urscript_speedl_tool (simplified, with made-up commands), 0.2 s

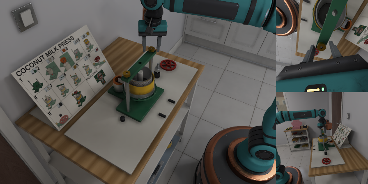R 57 538 780, -1 100 1, -100 0 -3, 48. Camera 792, 0 72 69, 100 0 0

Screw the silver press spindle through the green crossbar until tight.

speedl(in_tool([-0.002, -0.003, -0.036, 0.01, 0.00, -0.02]), a=5)
rq_move(144)
